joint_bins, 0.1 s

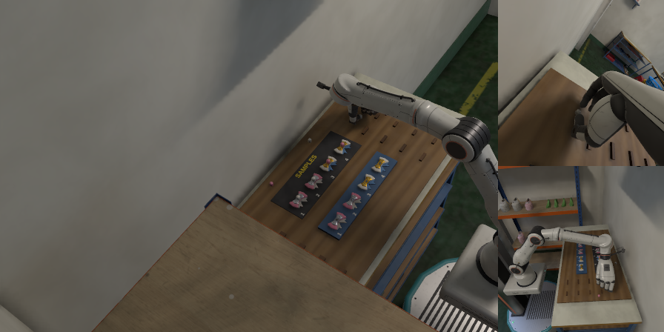R joints 6 35 68 -66 95 68, 711 -197 861, -1 0 -100, -7 -100 0, 7, tips 24 46 155, 25 88 156, 9 61 106, -14 57 94, -30 55 84. Torso joints 318. Base. Camera 72 996 2332, 45 -42 -79, -78 -62 -12

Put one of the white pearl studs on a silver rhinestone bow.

128 128 129 128 127 129 13 128 128 128 128 128 128 128 128 128 128 128 128 128 128 128 128 128 128 128
